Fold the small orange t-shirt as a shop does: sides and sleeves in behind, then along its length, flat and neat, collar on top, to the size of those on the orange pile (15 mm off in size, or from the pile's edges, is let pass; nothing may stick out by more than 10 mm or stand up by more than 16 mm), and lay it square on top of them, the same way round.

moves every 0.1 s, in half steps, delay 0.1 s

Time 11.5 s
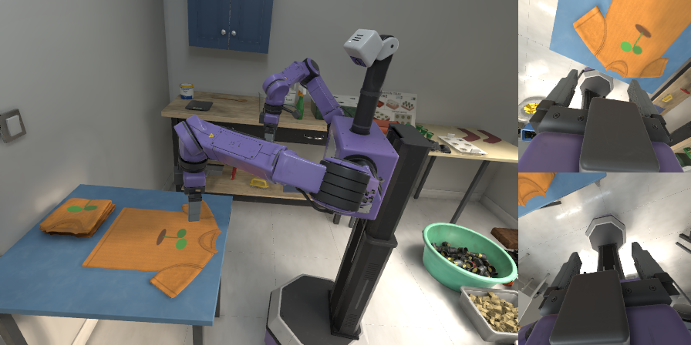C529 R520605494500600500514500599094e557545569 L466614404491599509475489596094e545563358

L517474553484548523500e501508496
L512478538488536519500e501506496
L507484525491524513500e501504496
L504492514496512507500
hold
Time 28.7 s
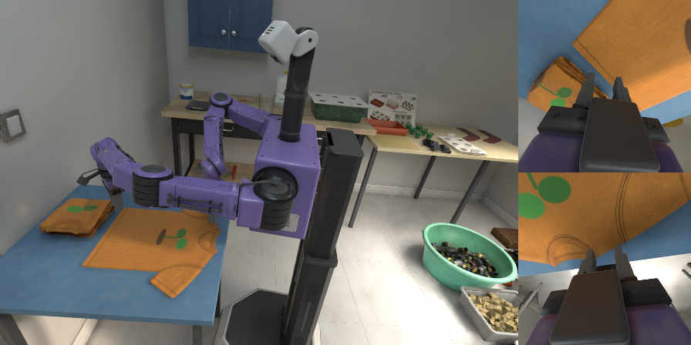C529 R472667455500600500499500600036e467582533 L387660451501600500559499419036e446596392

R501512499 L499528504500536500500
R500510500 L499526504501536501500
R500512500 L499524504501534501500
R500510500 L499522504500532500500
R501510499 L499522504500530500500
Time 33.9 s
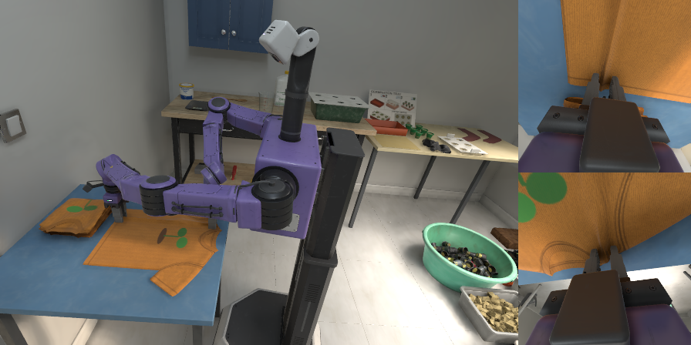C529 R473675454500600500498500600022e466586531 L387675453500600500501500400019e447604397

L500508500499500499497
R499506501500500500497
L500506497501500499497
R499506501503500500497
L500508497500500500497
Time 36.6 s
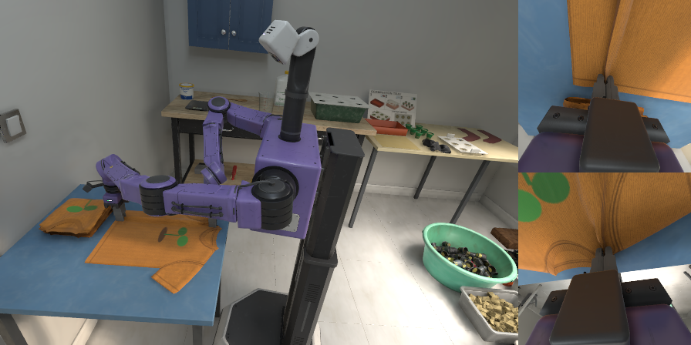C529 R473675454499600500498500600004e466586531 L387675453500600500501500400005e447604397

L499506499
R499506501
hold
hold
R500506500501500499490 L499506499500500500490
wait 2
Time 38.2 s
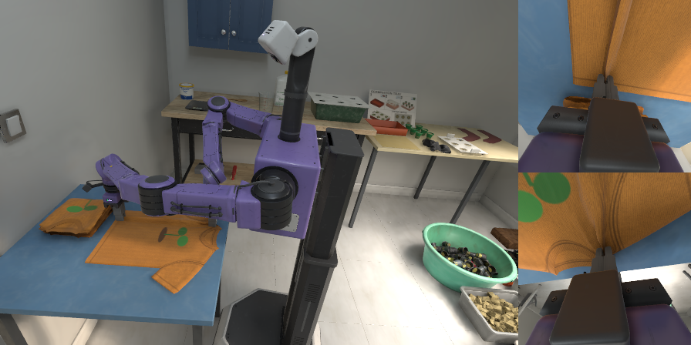C529 R472673454500600500498500600003e466584531 L387674453500600500501500400004e447603396

R501472499 L500470497
R500470500e504488504 L500470497
R500468500500498500500 L500470497
R500468500 L500466497
R501466499 L500464497
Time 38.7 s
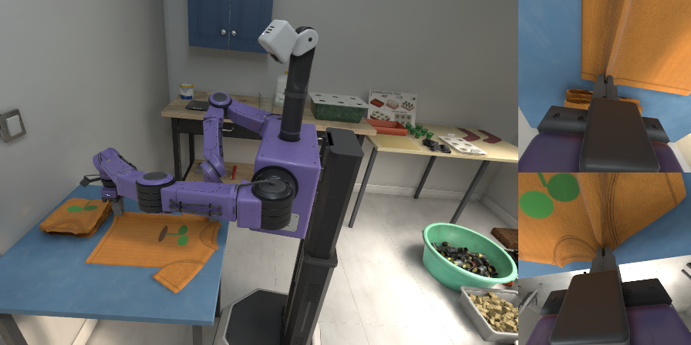C529 R473667454500600500498500600003e467580532 L387667452500600500502500400004e446599394

R501464499503500500500 L500462497500498500500
R501462499 L500462494
R500460500503498500500e507478504 L500462494503498500500e499486486
R500458500 L500460494503498500500e498488485
R499456501501498499500 L498456493
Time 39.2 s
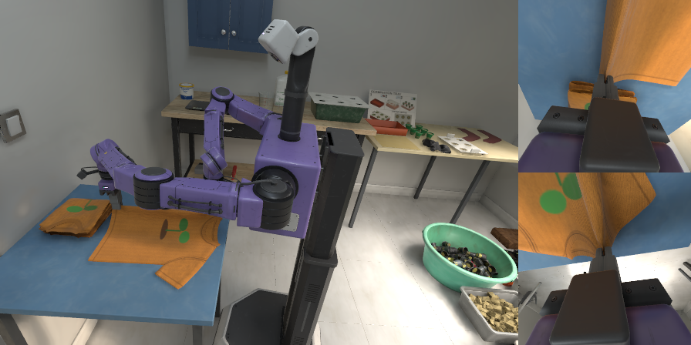C529 R473659454499600501497499600003e469574532 L387659451500600501503501400004e445595391

R499456501501498499500 L500456494503498500500
R499456501503496500500 L498456493503496500500
R499456501 L498454493
R499454501503496500500e511476502 L498452490503496500500
R499452501e512480505 L500452492
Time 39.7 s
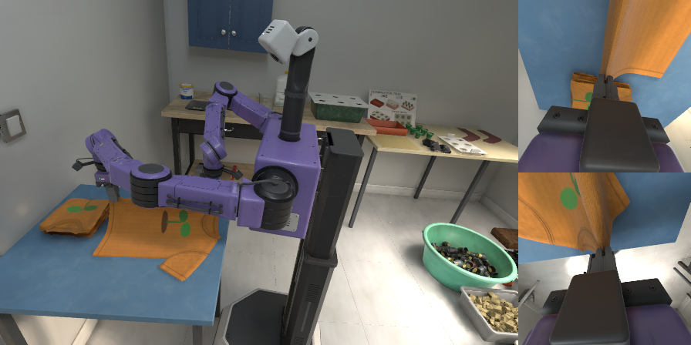C529 R472649454500600503495497600003e472568533 L386649450500600502505502400004e445590389

R499452501503496500500 L500452492503496500500
R497452503503496500500 L500452492503496500500
R497452503504496501500 L498452490503494500500
R497452503503496500500 L498452490503494500500
R496450507506494500500e514478505 L496450486503494500500
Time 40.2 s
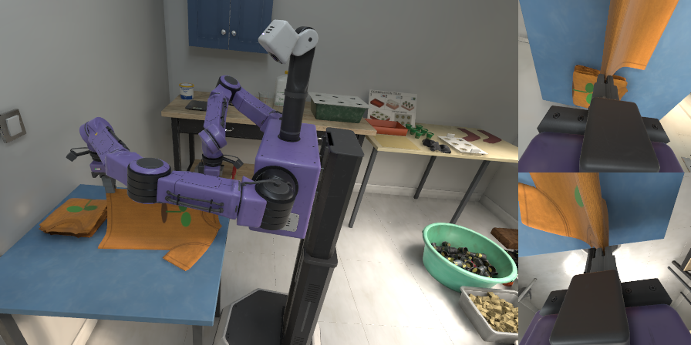C529 R472638455499600505492495600003e475562534 L386638448500600505508505400004e446585386

R493450510506490500500e513482506 L495448485504492501500
R487448515506488500500e516482509 L492446479504488501500
R481446518506486500500e518480510 L489446474507484501500
R477444522507482501500e518482513 L487444469507482501500
R473442527509478502500e518482513 L486444465507480501500
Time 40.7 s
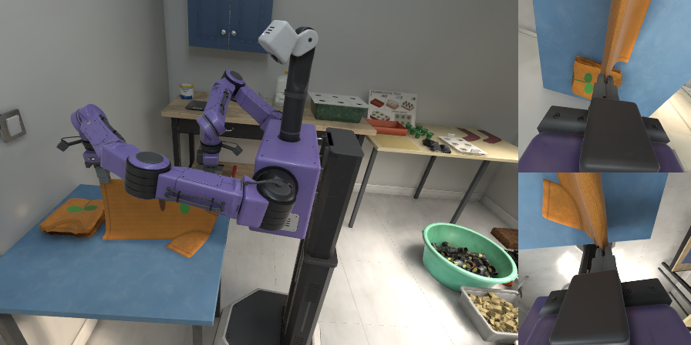C529 R469626458499600508484492598003e479558536 L384627444499600508516508402004e447580382

R468444530509476502500e516486515 L485442463509476502500
R463444532509474502500e516488515 L484444458509474502500
R458444535510474504500e516490515 L482444457509472502500
R454446536510472504500 L484446456509472502500
R450448538510470504500 L486448455509470505500
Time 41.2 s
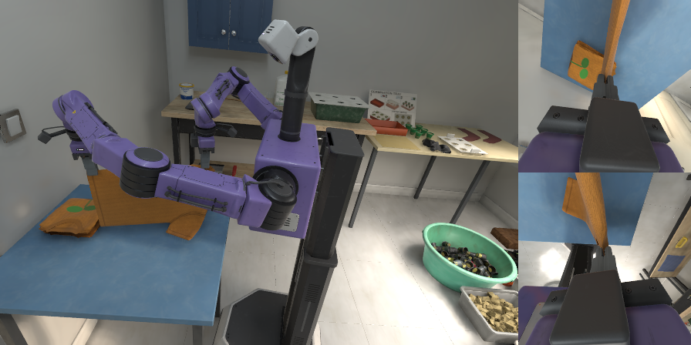C529 R462614465495599514466485593003e482556540 L380614435496599514534515407004e448575376

R445450537510468504500 L488450454509468505500e512486460
R444452535512468505500 L491452454509468505500
R442456534510468507500 L492456455509468505500
R441460533509470505500e498510511 L494460456509468505500
R441464533507470507500e495516512 L494464459509468505500
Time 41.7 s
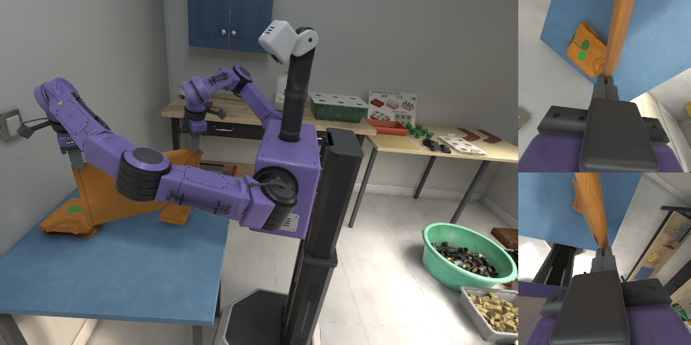C529 R450603473488597519445478581003e484556542 L378604425488597519554523419004e451571367

R439470531507470507500e492520509 L497470462506470505500
R439474529507470507500e492520509 L498474463506472505500
R442480526507472507500e489522506 L501480466506474505500
R443482521506474508500e488524505 L503482467506474505500
R444486520506474508500e486526504 L503484470505474507500
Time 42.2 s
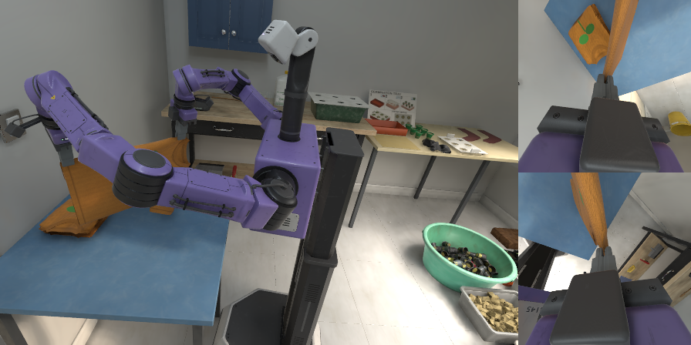C529 R436597480479596520430471566003e482561544 L377597417479596521570529434004e455569358

R443486518506474508500e486528504 L504486471505474507500
R443486518505474507500e485530502 L506486473505474507500
R443486516505476507500e483532501 L507486474505474507500
R444488514505476507500 L506488476503474506500
R443488513505476507500 L507488477503476506500
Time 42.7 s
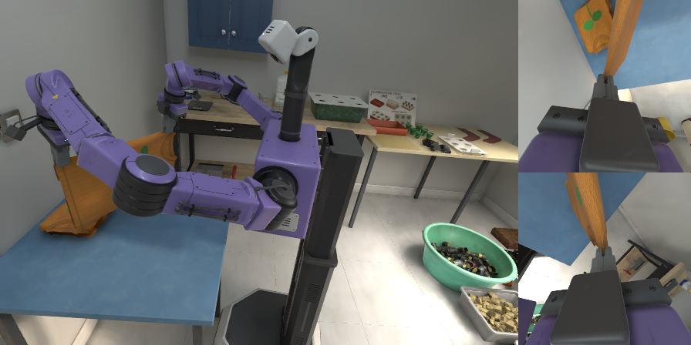C529 R424594484471594519421465550003e478567544 L378594411470594520579535450004e459567351

R443490513505476507500 L509490478503476506500
R442490510503476508500 L509490481503476506500
R445490507503476508500e481538491 L509490481502476507500
R445492507502476507500 L509492484502476507500
R445492507502476507500 L509492484502478507500
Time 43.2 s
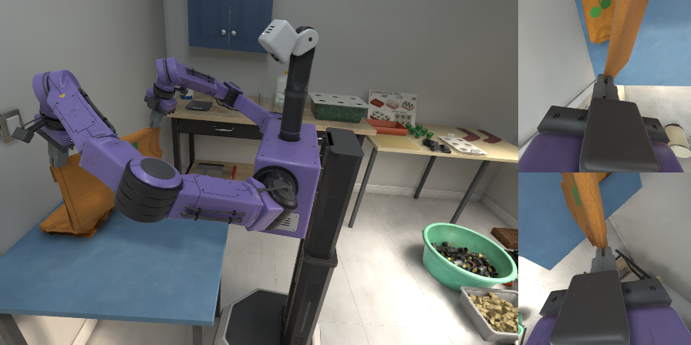C529 R413592487464592516415460535003e475572543 L379592407464592516585540465004e462566347

R446494506502478507500 L509494487503478506500
R449494503502480507500 L509494487502478504500
R450494501502480507500e482532481 L511494488502480504500
R453494501502480507500 L509494490500480506500
R453496501500480506500 L508494491500480506500
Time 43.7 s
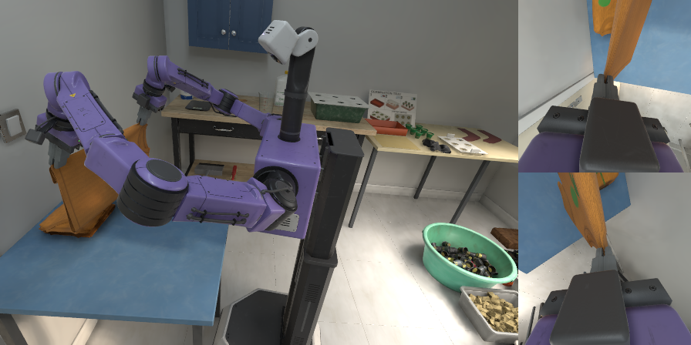C529 R401591488458590510412456520003e471579540 L381591404458590511588544480004e465565344

R456498501500482506500 L510496492500482506500e507498493
R457498499500484506500 L508496494500484503500e505500494
R462498498500484506500 L508498494500484503500
R463496496500484506500 L507498495500484503500
R466498499502486504500 L508498497499486504500
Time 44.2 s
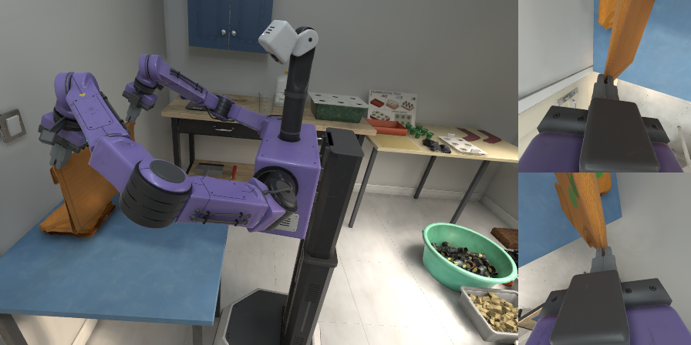C529 R390590488453588504412453507003e468585535 L383590402453588505588547493004e467564342

R469498499502488504500e492516482 L508500497499488504500
R473498497502488504500e492514482 L506500497500488503500
R476500497499490504500e495510490 L504500498500490503500
R486500498500494503500e498502496
R493500502e500500500 L503498500
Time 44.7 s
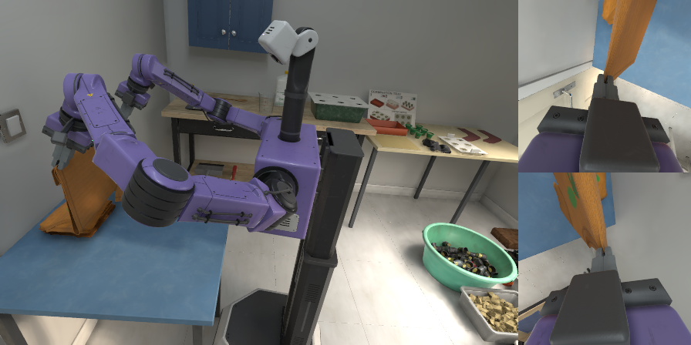C529 R384590488451587500413451499003e466586532 L384590401450587500587550501004e468562342

Re501502501 L503500500500498500500
hold
hold
hold
hold
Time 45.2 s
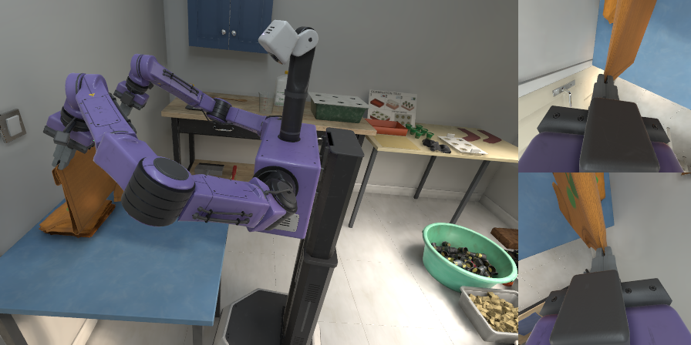C529 R383590488450587500413450499003e466587532 L385590401450587500587550502004e468562342

L500498500
hold
hold
hold
hold
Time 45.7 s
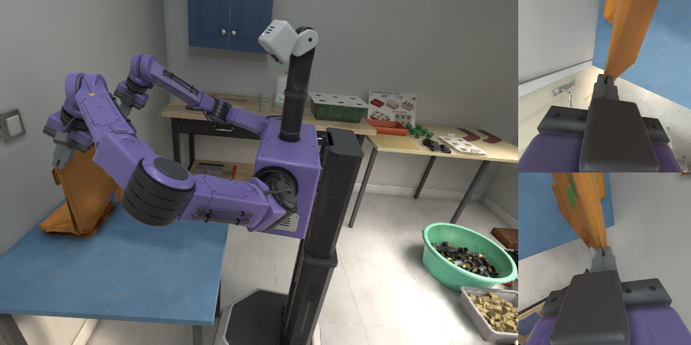C529 R383590488450587500413450499003e466586532 L384590401450587500587550502004e468562342

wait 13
R500500500 L500502500
Re500500503 Le498498496
Re500496506 Le500492494
Re502492510 Le500484492
Re503490511 Le500480492
Re503488511 Le501478490
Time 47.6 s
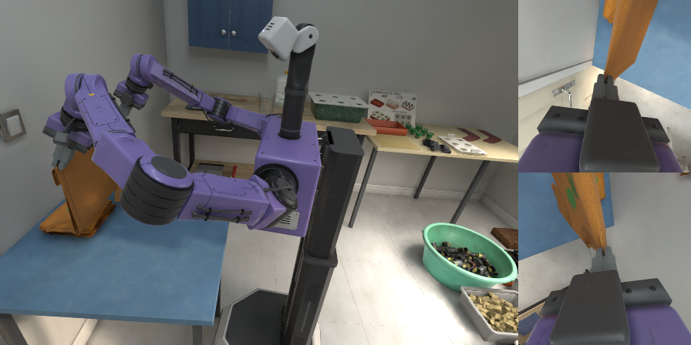C529 R383590488450587500413450499003e467585533 L384590401450587500587550502004e468560341

R500502500500498500500e503486511 Le501474490
R500502500e505484512 Le501472490
Re505482512 Le498470490
Re505480512 Le498468490
Re505478512 Le498466490
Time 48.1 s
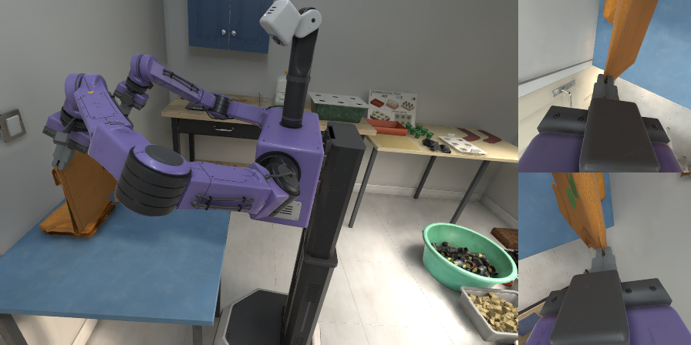C529 R383590488450587499413450498003e467582535 L384590401450587500587550502004e467555339

Re506476511 Le500464492
Re506478511 Le500466492
Re508478510 Le498468493
Re506480508 Le498472493
R500498500e505480507 Le500474494
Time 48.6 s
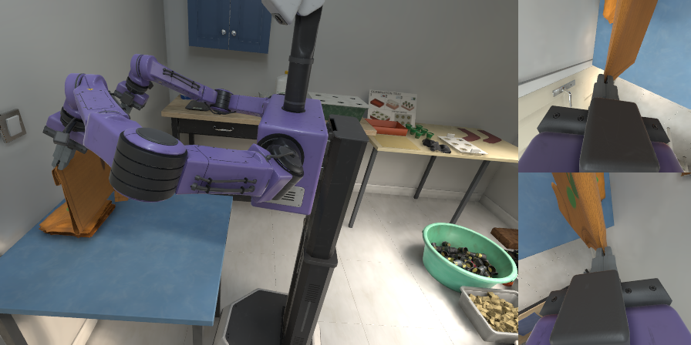C529 R383590488450587499413450498003e469576538 L384590401450587500587550502004e467547338

Re506484505 L503498500e498478496
Le500480497
R501498501e503490503 Le500484497
Re503496503 L500498500
hold
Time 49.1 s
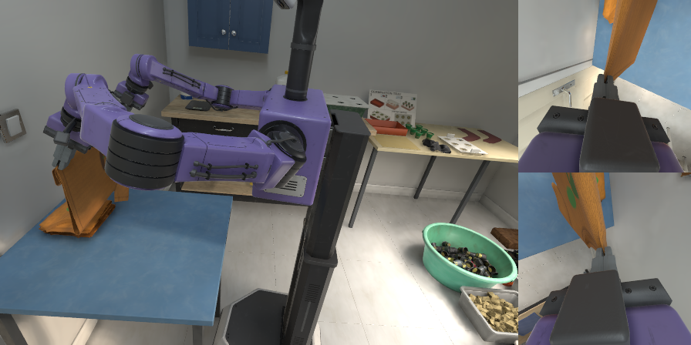C529 R383590488450587499413450498003e470574539 L385590401450587500587550502004e466543337

R500498500
hold
hold
R501504501 L501504499
R503508500 L503510500
R504514501 L503514500
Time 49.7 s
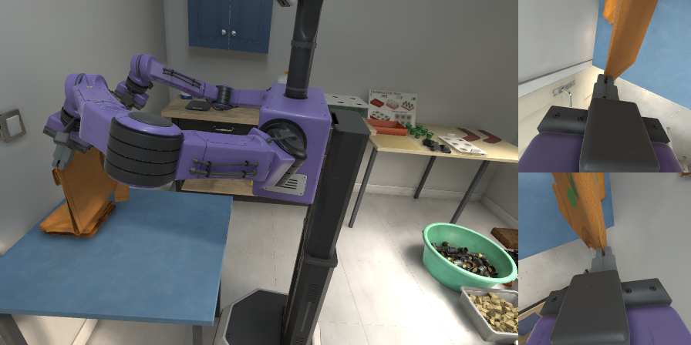C529 R383590488450587499413450498003e470574539 L385590401450587500587550502004e466542337

R506516500 L504516501
R506520500500500497500 L506518500501500499500
R506520500 L506520500
R506520500 L507520498500500497500
R508520500 L508522500
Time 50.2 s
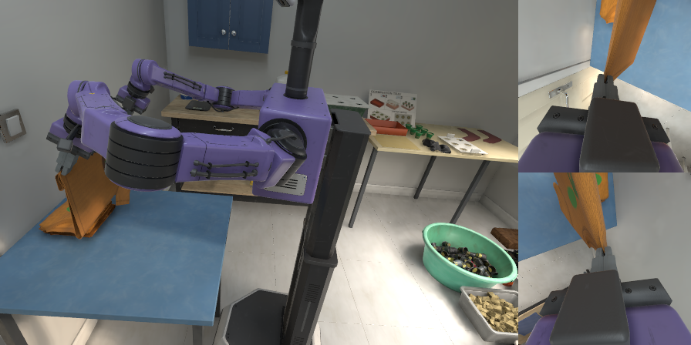C529 R384595488451587499413451498003e471576540 L386595401451587500587549502004e466544336

R510522501 L511522499
R511524502501500499500 L511524499
R513526501 L513524501501500499500
R516526501500500497500e507516507 L516524501
R518526500500500497500e509518508 L518526500500500497500
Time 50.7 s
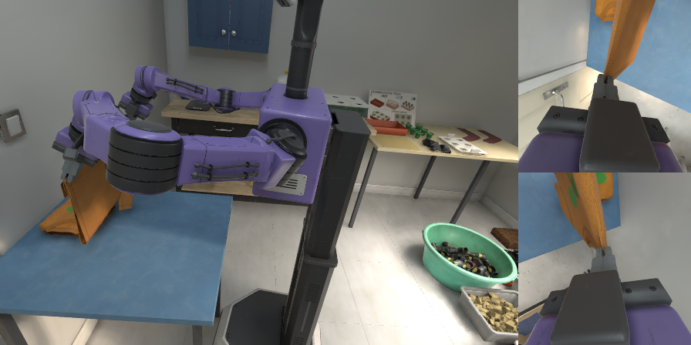C529 R387600488452588500412452498003e472578542 L388600401452588500588548502004e467545335

R520524502e510520509 L521526500
R523526502 L523526502
R526526502500500497500 L526526502500500497500
R528528501 L528528501
R531528501 L531528501500500497500
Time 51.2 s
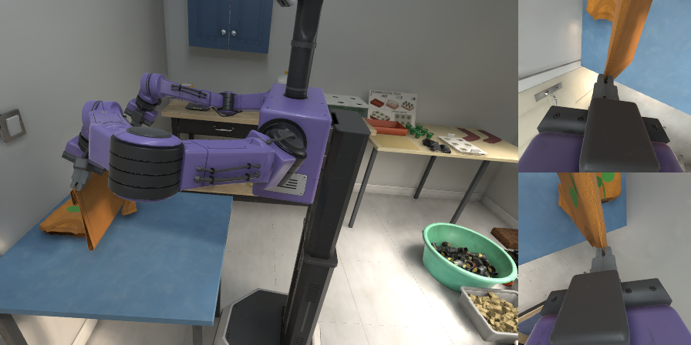C529 R392606488453588499412453498003e475581544 L393606401453588500588547501004e468547334

R533530503500500497500 L534528501
R536530502 L534528501500500497500e508516488
R537530504 L538528502
R540528501500500497500 L540530501
R541530502e519516517 L543530501500498497500
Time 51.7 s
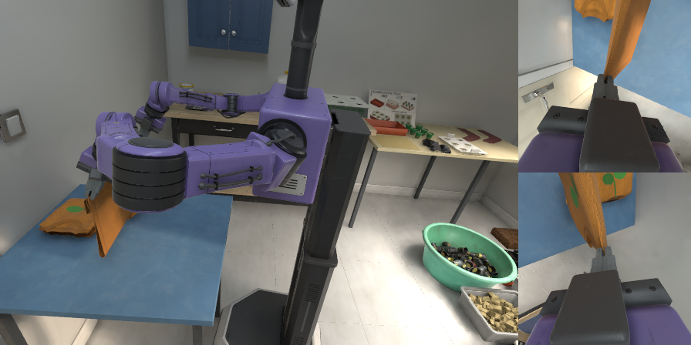C529 R400613488454589499411454499003e479584549 L401613401455589500589545501004e470550331

R543530501501500496500e521520516 L544530502
R545530503 L545530503500500497500
R547530502 L545532503500500497500
R547532502500500497500 L547532502500500497500
R547532502500500497500 L547532502
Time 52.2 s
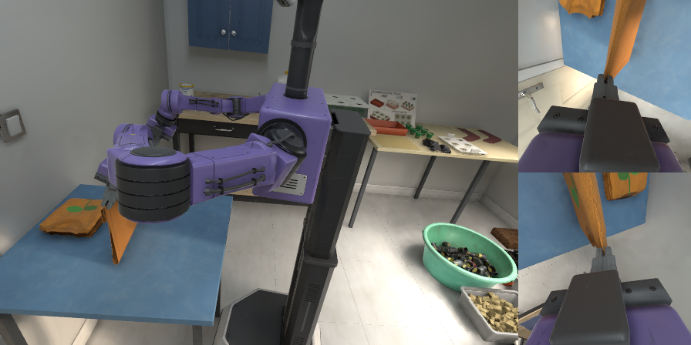C529 R409619488456590499410456499003e484587553 L411620401456590500590544501004e472551329

R548532503 L548532500500500497500
R547532502500500497500e525514517 L547532502500500497500
R547534502501500496500e523516516 L547532502501500496500
R545534503e523516513 L547532502
R544534502501500496500 L544534502500500497500
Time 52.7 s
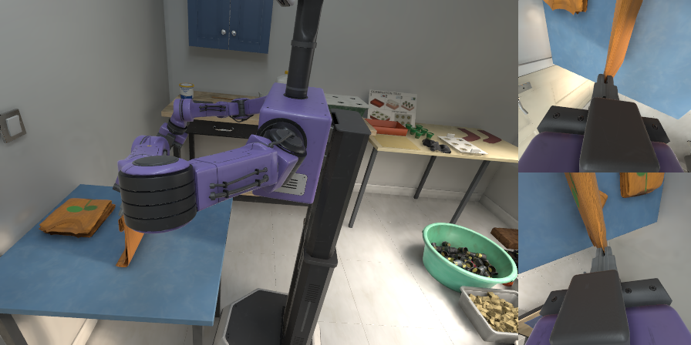C529 R420627488458591500409458499003e489590557 L421627402458591500591542501004e474554326

R543534501 L544534502500500497500
R541536502500500497500 L541536502e503520497
R540536504500500497500 L540536501500500497500
R541536502 L540536501
R540536501501500496500 L540536501500500497500
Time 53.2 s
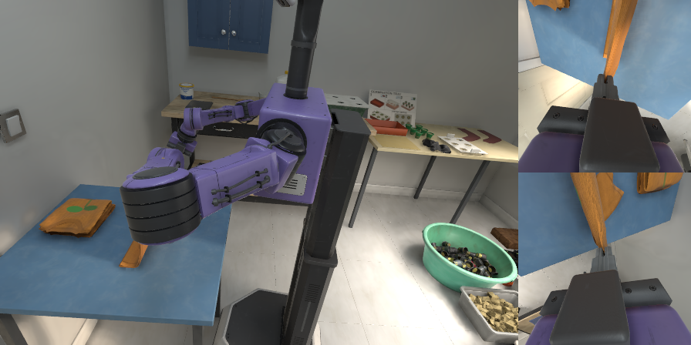C529 R429635488460592500408460499003e494592560 L430635402460591500591540501004e475557325

R540536501 L541536502501498496500
R538536502501500496500e522514509 L538536502500498494500
R538536502e525516509 L538536502
R538536502500500497500e525514509 L538536502500500497500
R538536502500500497500e522510509 L538534502500500497500
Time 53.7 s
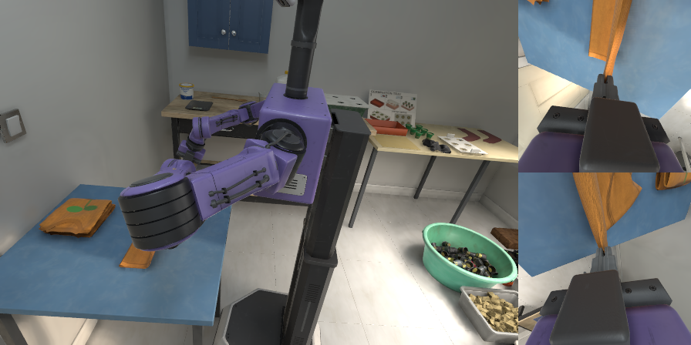C529 R437642488462592500408462499003e498594561 L438642402462592499592538502004e474560326

R538536502500500494500e520510507 L538534499501500496500
R537534501 L537534501
R534534501 L535534500500500497500
R534534501500500497500 L536534502500500497500
R534534501 L534534501500500497500
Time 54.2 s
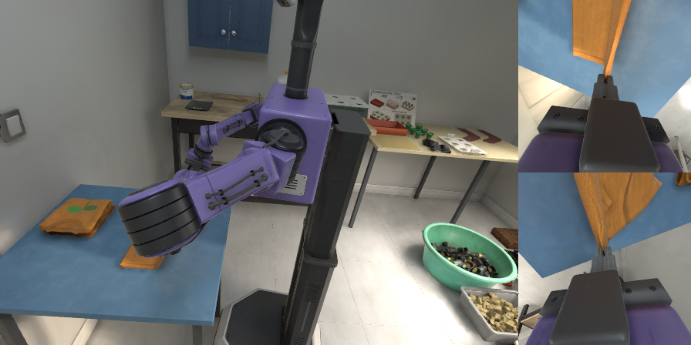C529 R445650488464593500407464499003e503596563 L447651402464593500593536502004e473563326

R533534503500498497500 L534534501
R533532503 L534532501500500497500
R533532503501500496500 L533530503501500496500
R531530501 L531528501
R530528500e517512502 L528528501500500497500
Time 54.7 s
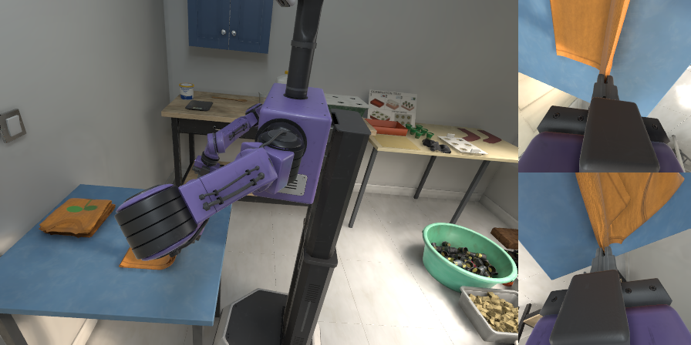C529 R452658489466594500406466499003e507598564 L454658402466594500594534502004e471567328

R528528501 L528528501
R528526501 L528528501500500497500e497524506
R526526502500500497500 L527526500e500524506
R526524502 L524524500e497516503
R523524502 L524522500e495514506
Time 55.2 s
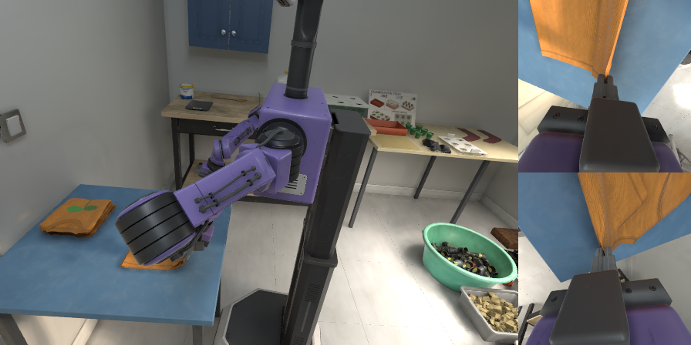C529 R458664489468595500405468499003e510599564 L460664402467595500595533501004e470571329

R523522502 L523522502
R523522502 L521522500500500497500
R521520500 L521520500
R518518500501500499500 L518518500
R516518501 L518518500
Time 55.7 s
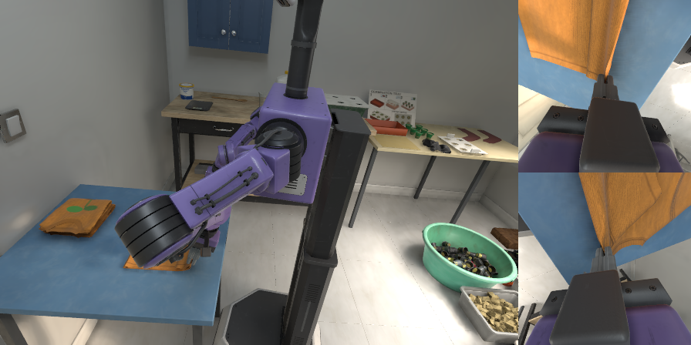C529 R463668489468595500405468499003e512600565 L464668402468595500595532501004e469573331

R516518501 L516516501
R516516501 L516514501
R516514501 L514514499
R513512501 L513512501
R510510501499500499500 L510510501
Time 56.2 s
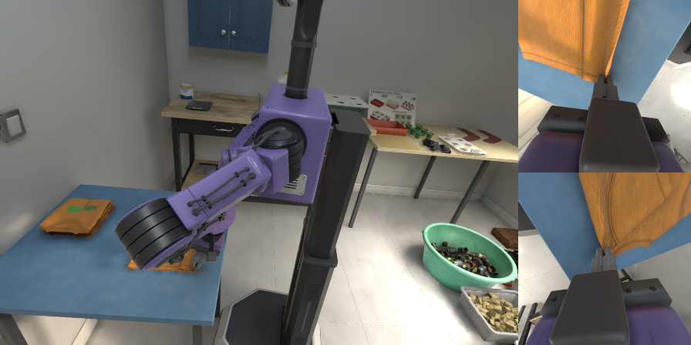C529 R466671489468595500405468499003e514601565 L467671402469595500595531501004e468576332

R507506501 L507508501
hold
hold
hold
R500500500501498499529 L501498499500500497528
R501500501
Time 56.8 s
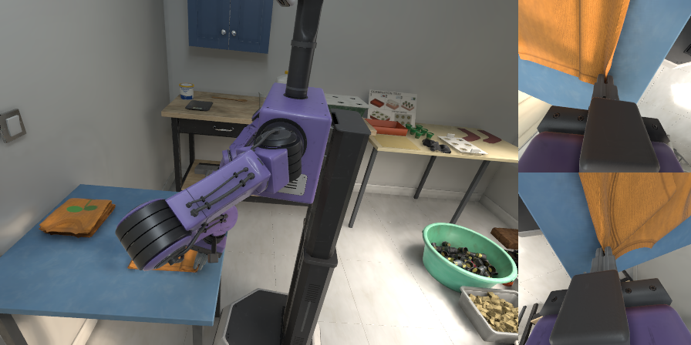C529 R467672489469595499405469499003e514601565 L469673402469595500595531501004e468577333

R503500500500500497500 L503498500
R506500500500500497500 L504500501500500497500
R506498500501500496500 L506500500500500494500
R506498500501500493500e501504499 L506498500501500493500
R503496500501500493500 L503496500501500493500
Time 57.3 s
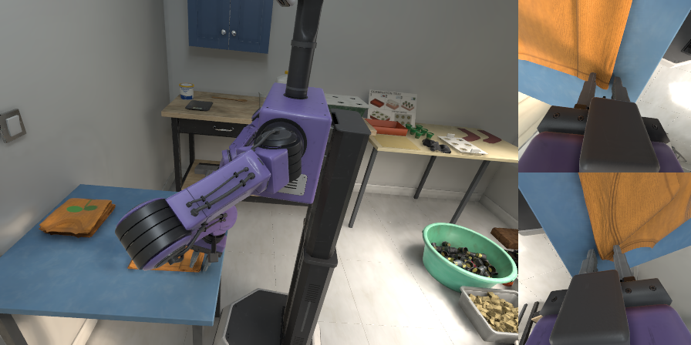C529 R468672489471596500404471499032e514601565 L469672402472596500596529501032e468576332

R504498501500500492500 L504496501500500492500
R503496500500500492500 L504494501500500492500
R503492500499500489500 L503492500499500489500
R503486500502500486500 L503488500499498486500
R503482500502500483500 L501482499502498483500
